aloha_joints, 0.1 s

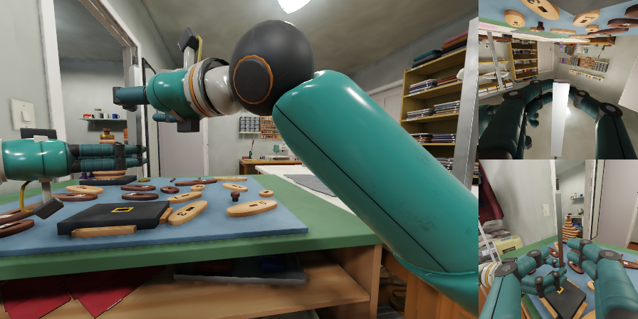R joints 62 15 -36 122 13 -51 119, 481 161 1098, 59 80 1, 80 -59 -2, 26, tips 0 -22 145, 12 21 146, -12 21 146. L joints 63 97 -71 132 -70 -33 60, 511 206 1014, 79 -61 0, 61 79 -1, 17, tips 0 21 144, 12 -13 146, -12 -13 146. Torso joints 432. Base. Head 0 5. Camera 195 0 1033, 100 0 -9, 0 -100 0
[1.095, 1.695, -1.243, 2.302, -1.214, -0.582, 1.046, 0.13, 0.000, 0.021, 0.144, 0.012, -0.013, 0.146, -0.012, -0.013, 0.146, 1.078, 0.261, -0.636, 2.126, 0.227, -0.892, 2.078, 0.20, 0.000, -0.022, 0.145, 0.012, 0.021, 0.146, -0.012, 0.021, 0.146, 0.432, 0.000, 0.000, 0.000, 0.000, 0.087]

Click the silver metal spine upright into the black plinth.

[1.095, 1.695, -1.243, 2.302, -1.214, -0.582, 1.046, 0.02, 0.000, -0.009, 0.129, 0.012, 0.012, 0.133, -0.012, 0.012, 0.134, 1.086, 0.241, -0.638, 2.105, 0.209, -0.892, 2.077, 0.20, 0.000, -0.022, 0.146, 0.012, 0.021, 0.147, -0.012, 0.021, 0.147, 0.432, 0.000, 0.000, 0.000, 0.000, 0.090]
